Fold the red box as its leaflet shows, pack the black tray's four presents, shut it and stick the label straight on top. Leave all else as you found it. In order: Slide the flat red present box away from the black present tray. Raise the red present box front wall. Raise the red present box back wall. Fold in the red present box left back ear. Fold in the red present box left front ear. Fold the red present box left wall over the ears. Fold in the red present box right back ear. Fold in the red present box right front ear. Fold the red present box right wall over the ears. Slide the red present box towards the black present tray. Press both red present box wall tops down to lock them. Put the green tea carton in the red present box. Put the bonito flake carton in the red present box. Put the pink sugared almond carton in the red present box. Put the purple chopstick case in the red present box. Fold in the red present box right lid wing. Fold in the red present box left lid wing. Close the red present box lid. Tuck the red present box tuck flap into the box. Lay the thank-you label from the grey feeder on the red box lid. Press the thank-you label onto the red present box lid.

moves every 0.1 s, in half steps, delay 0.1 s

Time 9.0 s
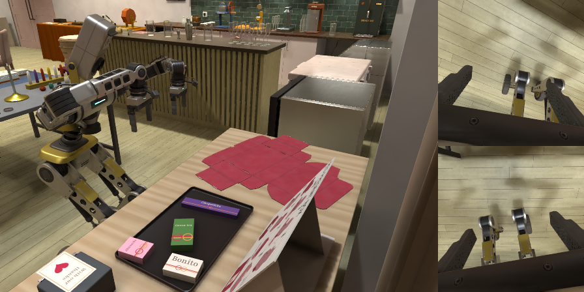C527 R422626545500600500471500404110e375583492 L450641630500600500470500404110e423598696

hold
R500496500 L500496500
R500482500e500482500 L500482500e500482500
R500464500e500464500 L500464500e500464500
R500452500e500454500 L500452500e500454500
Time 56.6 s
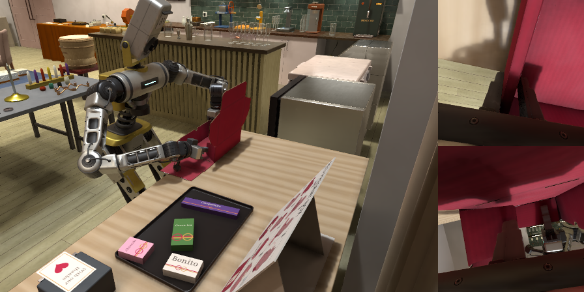C527 R489657556561535572424500565000e386646501 L499662608501600499451500413022e501622679

R552500507504530496500e516508510
R544500499502530496500
R520498493502518498500
R480498487500496502500
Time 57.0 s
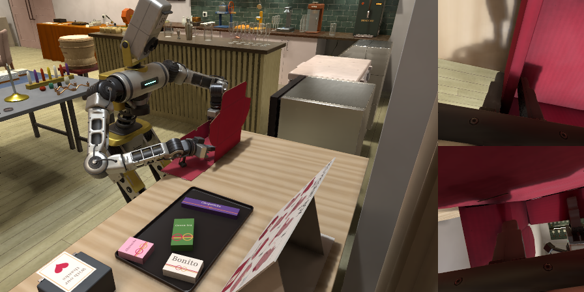C527 R497657556573531560437500577000e388648503 L499662608501600499451500413021e501622679

R451496479498478502500
R441496477496470502500
R435496470496468502500
R421496454498468502500
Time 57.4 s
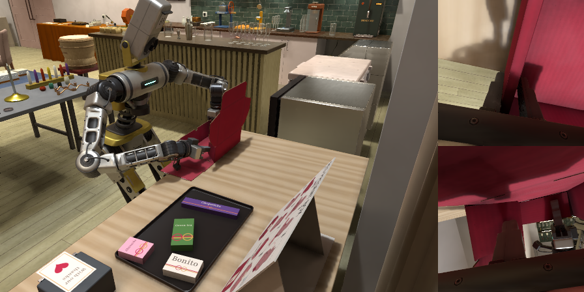C527 R483656550559535573422500563000e382643498 L499662608501600499451500413021e501622679

R409496444500470502500
R401496448502476500500
R395498461502484500500
R389498475
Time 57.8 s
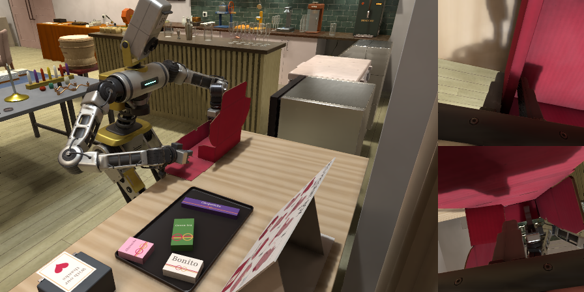C527 R465655541548534581414500551000e367635495 L499662608501600499451500413021e501622679

R392500497500496500500
R399506525e418412494
R431510550e452430493
R484510568
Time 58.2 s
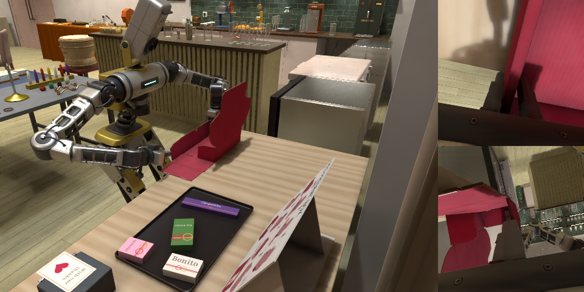C527 R445656546547534581413500550000e350619493 L499662608501600499451500413021e501622679

R525508557500500500521
R543506523
R544506501500500502533
R544504505
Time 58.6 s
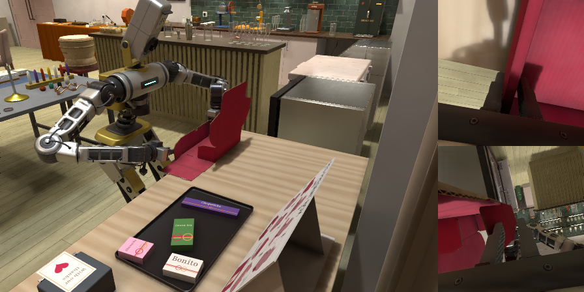C527 R452657552547534581413500550042e356628494 L499662608501600499451500413020e501622679

R542502517500500500511
R539502531
R537502537500500500505
R535500541
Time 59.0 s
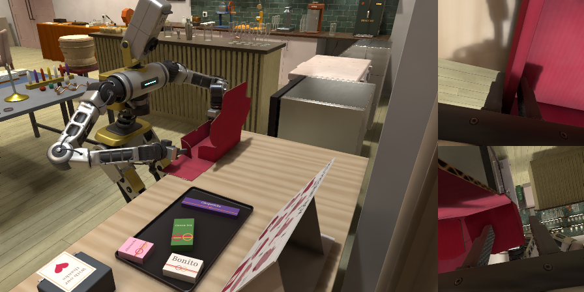C527 R461658558547534581413500550057e364636496 L499662608501600499451500413019e501622679

R533500539500500500486
R529500537
R523500535500500500484
R515500534
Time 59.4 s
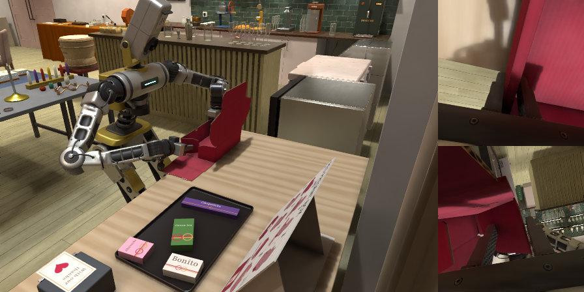C527 R466658566547534581413500550029e372641498 L499662609502600500452500412017e501622679

R509498532500500500484
R501498526
R500496518
R498498510
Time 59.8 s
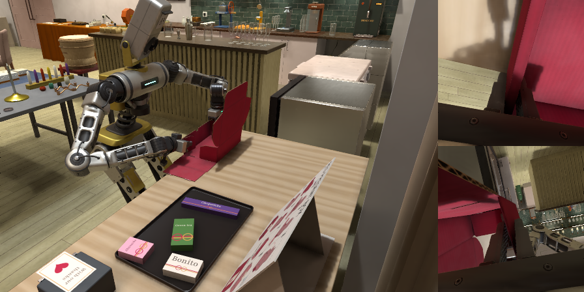C527 R467657571547534581413500550013e374643499 L499662609502600500452501412009e501622679

R492498492500500500540
R479494469500500500540
R465492443
R456492425
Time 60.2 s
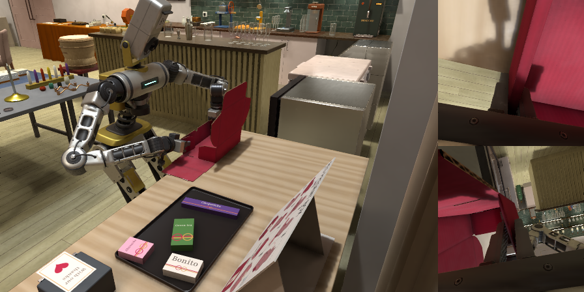C527 R462656565547534581414500550020e368638496 L499662609502600500451501413009e501622679

R452492415500500502521
R452494411498500502500
R454500409492498504489
R456510407482498510500
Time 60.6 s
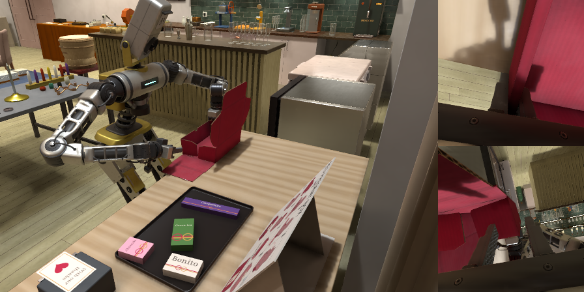C527 R452655546546537580413500550030e356625492 L499662609502600500451501413009e501622679

R456516407476500515489
R456520407472500517500
R460530415470500519490
R466550431468500519500
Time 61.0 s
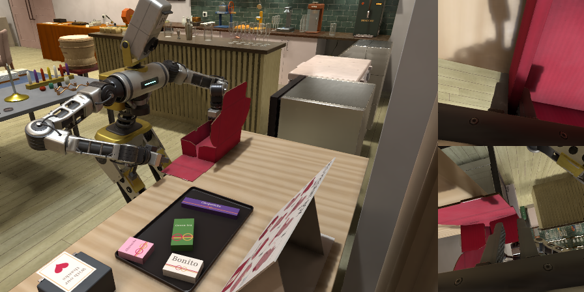C527 R442660525540560569413500550009e352607489 L499662609502600500451501413009e501622679

R473566451470500519491
R481570470474500517500
R488558484480500511500
R496532494
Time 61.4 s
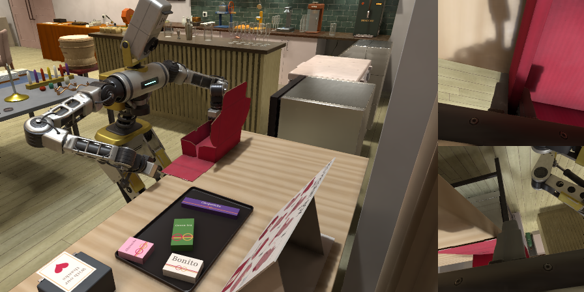C527 R438673519534574558413500550000e352609489 L499662609502600500451501413009e501622679

hold
hold
hold
R520502519500500502500
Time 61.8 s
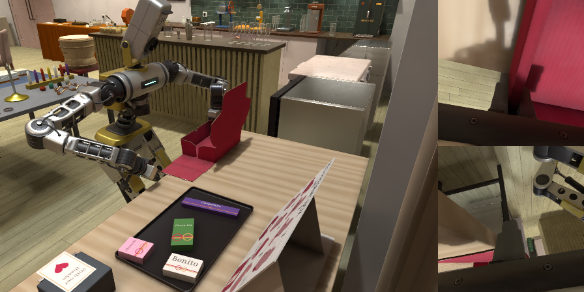C527 R439673519534574558413500550000e352610489 L499662609502600500451501413009e501622679

R537502537500498502500
R531490529
R516470512498498498500
R512448506496488490500
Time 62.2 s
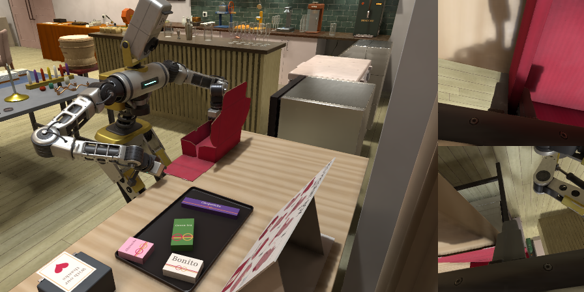C527 R444671525533575558413500549000e355617490 L499662609502600500452501413009e501622679

R516430512492476482500
R527420525485466474500
R539418539481460468514
R543424549479456467500
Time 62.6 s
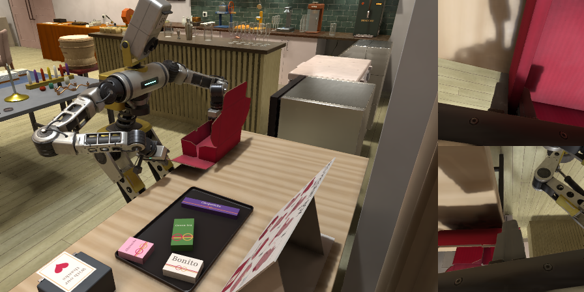C527 R449655529532575558406520527011e360618489 L499662609502600500452501412009e501622679

R543434553477454467525
R542448561477452469500
R537460557475452469520
R537476557471452471500
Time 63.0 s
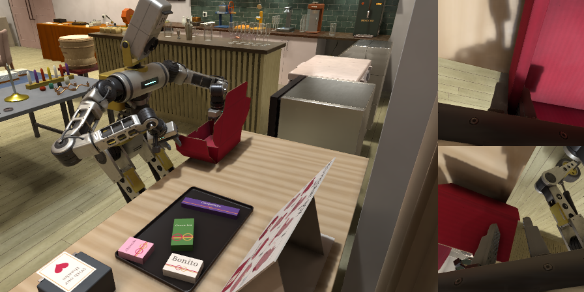C527 R457643541531578555410543490056e377627488 L499662609502600500452501412009e501622679

R541488557469452473514
R544506565471452477500
R546520565473452479508
R541530551472454483500
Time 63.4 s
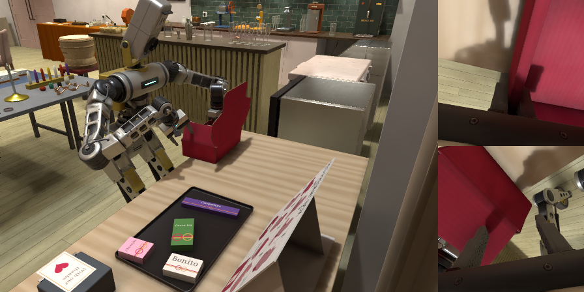C527 R467645555526584547433551446077e398632492 L499662609502600500451501413009e501622679

R537534533472456485500
R528538517472460491500
R522540507472466497487
R514534506472480507500
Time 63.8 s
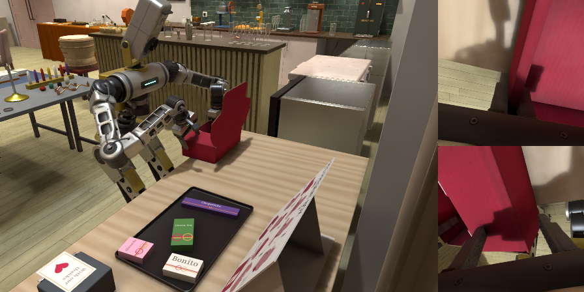C527 R473652559520592535454540421065e411632497 L499662609502600500452501413009e501622679

R506530506470494513486
R502526502466500519500e558476519
R500526500467500521490e558460515
R498528496470500519492e548456509
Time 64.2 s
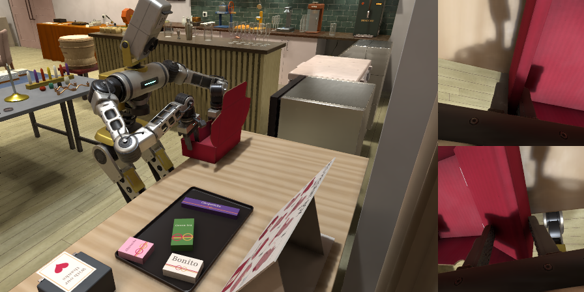C527 R472655558508599514452516414044e423626500 L499662609502600500452501413009e501622679

R498530498476502515490e536464509
R498532496484502510491e520478505
R496530494492502506486e506488500
R494534494498502502500
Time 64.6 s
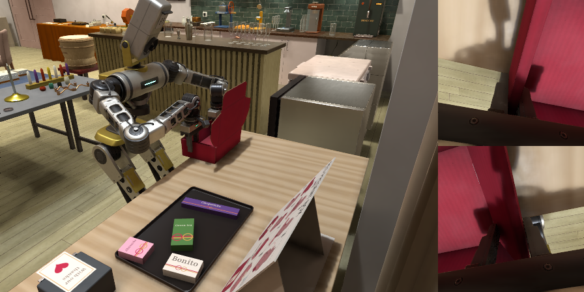C527 R472661557500600499451499413032e428620502 L499662609502600500452501412009e501622679

R490530490
R488524486
R490508482
R489502480
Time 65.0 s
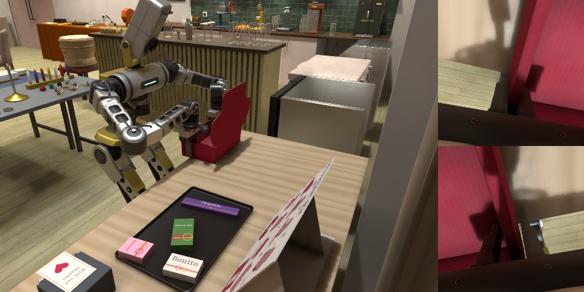C527 R470664555501600501451501413029e425621500 L499662608502600500451501413009e502622679

R487500476
R489500478
R492500482498502502483
R496500490
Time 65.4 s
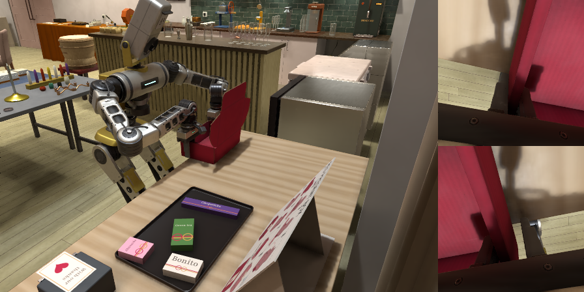C527 R468664553501600501451502413016e422621498 L498662608502600500451500413009e502622678

R500500496496500502478
R504500500
R504502502
R504500504
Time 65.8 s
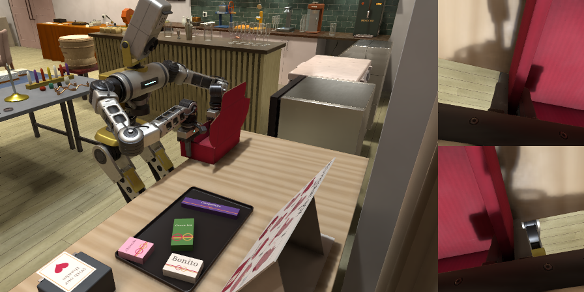C527 R469664554500600500452500412009e424621499 L498662608502600500451501413009e502622678

hold
R506500504500502500500
R508500508
R506500508
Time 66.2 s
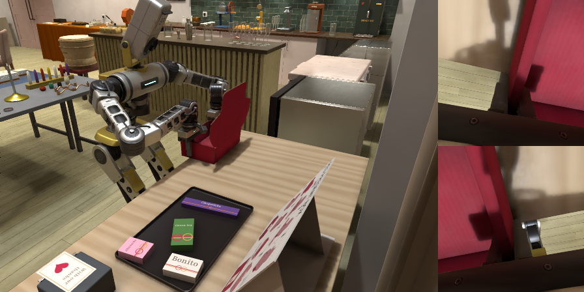C527 R470664554500600499452499412009e425621500 L499662609502600500451501413009e501622679

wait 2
R504498504 L498508502
R504488504e502484502 L498498502e500490496
R504472504e502468502 L496482502e500474498
R502454504e502456502 L496464502e502460496
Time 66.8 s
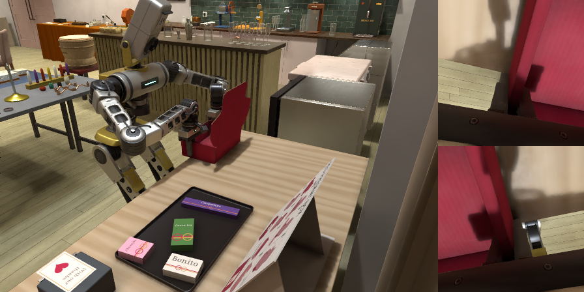C527 R470662555500600499452499412009e425618500 L499660609501600500451501413009e501619679

R502444504e504452500 L496452500e504456492
R504444502e504452500 L498452500e504458492
R504450502e502458500 L496458500e502460492
R502456502e500460500 L496462500e502462492
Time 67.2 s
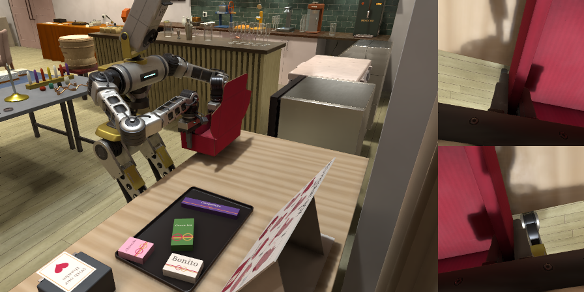C527 R470651555500600499452499412009e426608500 L499650609501600500452501412009e501610679

R502456504e500460500 L496464500e502462492
R502454502e502458500 L496462500e502462492
R504456504e502458500 L498462500e502462492
R504456502e500460500 L498464500e502462492
